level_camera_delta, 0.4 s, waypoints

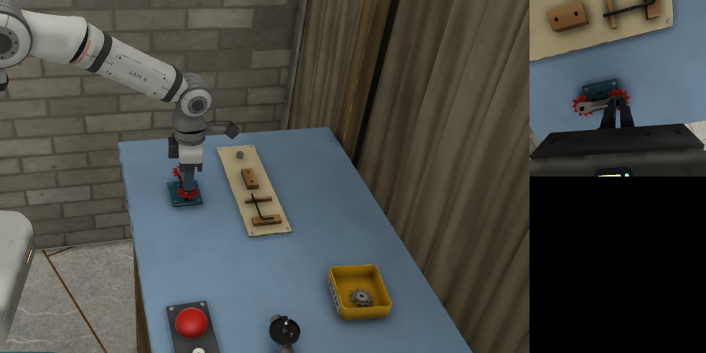R -78 845 1038, 0 100 1, 15 1 -99, 7. Camera 910, 7 61 79, 99 -11 0

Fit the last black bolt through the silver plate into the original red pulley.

R500504500500500500493
